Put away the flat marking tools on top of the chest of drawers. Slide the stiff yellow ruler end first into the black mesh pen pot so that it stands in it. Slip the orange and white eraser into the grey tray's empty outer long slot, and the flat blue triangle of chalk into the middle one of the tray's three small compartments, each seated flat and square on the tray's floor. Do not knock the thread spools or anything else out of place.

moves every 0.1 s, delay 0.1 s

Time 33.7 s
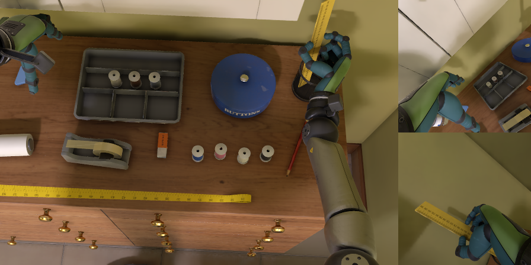C569 R566716383454495589589498546018t517523606i517568608m506544570r490541562l479540556e562686254 L431686351499600500478500403096t515512623i521394624m504394625r487393622l472396602e341635312

hold
Ri500499499
Ri500499500
Rt500499500i500501500
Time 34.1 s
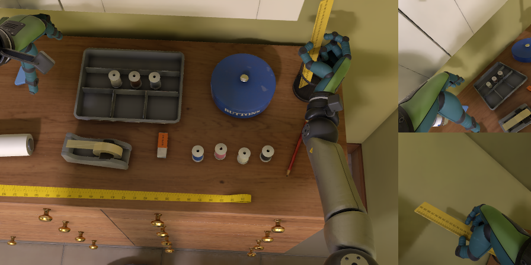C569 R566716383454495589589498546018t517523606i517568608m506544570r490541562l479540556e562686254 L431686351499600500478500403096t515512623i521394624m504394625r487393622l472396602e341635312

Rt500498500i500502500
Rt500497500i500503500
Rt499493501i499508500m500500502r500500502l500500502
Rt499495501m500500503r500499503l500499502
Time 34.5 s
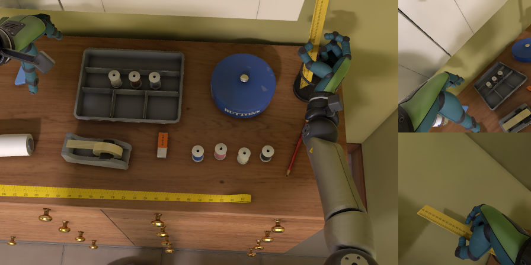C569 R566716383454495589589497546020t517521606i517570608m506544570r490541562l479540556e562686254 L431686351499600500478500403096t515512623i521394624m504394625r487393622l472396602e341635312

Ri499505499m500500503r500499503l500499503
Rm500500502
Rr500500501
Rm500500501r500500501l500500501
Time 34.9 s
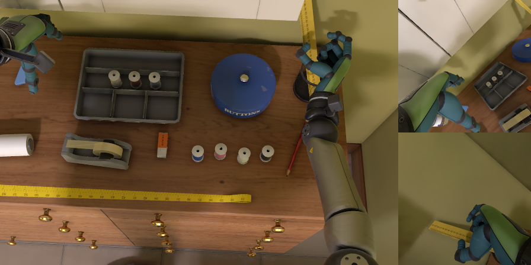C569 R566716383454495589589497546029t516516607i516577607m506544573r490540565l479539559e562686254 L431686351499600500478500403096t515512623i521394624m504394625r487393622l472396602e341635312

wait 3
Li498500500m500512501r500507501l500501500
Li496500500m500543488r500533498l502518507
Li495500500m501558464r502561474l505549500
Lm502542455r502554453l507562474
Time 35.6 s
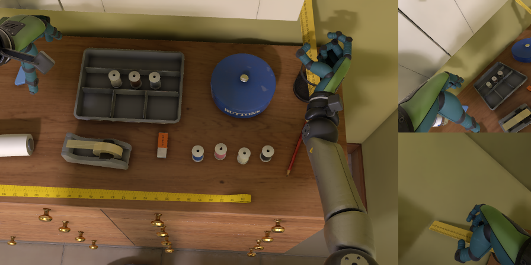C569 R566716383454495589589497546029t516516607i516577607m506544574r490540566l479539560e562686254 L431686351499600500478500403093t515512623i519395624m504413624r487406623l472401605e341635312

Li498500500m502518467r504529453l505542454
Lm501504486r502506474l503513462
Lm500502493r500501491l501500483
Lm500501495r500500495l501500494
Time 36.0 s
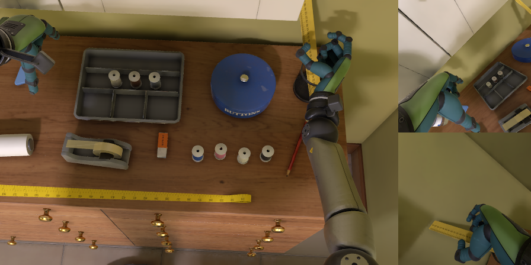C569 R566716383454495589589497546029t516516607i516577607m506544574r490540566l479539560e562686254 L431686351499600500478500403072t515512623i515395624m506456579r490460572l478462566e341635312

R500501499 Lr500499496l500500496
R501501497e502496499 L500501499500501499500r500500498l500500498
R505501491 L499502496499503497500r500500499l500500499
R509500483 L497505492498506494500
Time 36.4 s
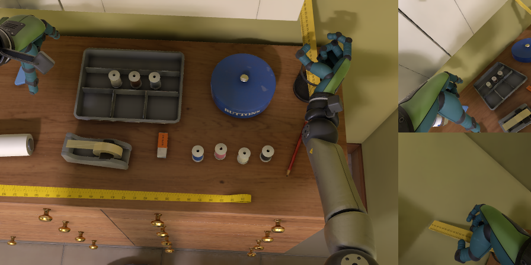C569 R566717382454495589589497546029t516516607i516577607m506544574r490540566l479539560e562685254 L431686351500600500477500403072t515512623i515394624m506457574r490460567l479461560e341636312

R512500475t499496504i499504505 L498507490498508491500
R513497471t499491511i499509512 L500509489498509489500
R514494466t499497503i499503503 L502510488498509489500
R514489460500500499500t500495506i500505507 L505510489497510489500
